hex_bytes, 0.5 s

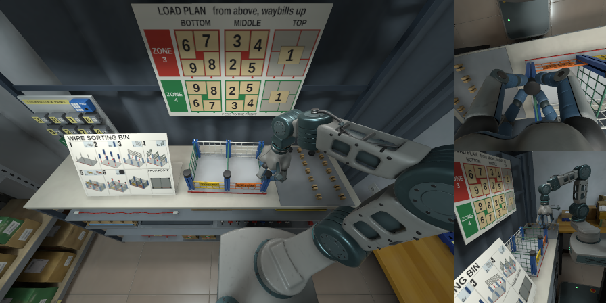R 173 536 337, 0 100 0, -57 0 82, 28, tips 0 -21 156, 25 0 157, 0 26 157, -21 0 156. Base. Camera 1551, 0 76 65, 100 0 0

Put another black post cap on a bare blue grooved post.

7FC7F8819800800800C9180077282C9107F38737F390F8677487F3843800800800
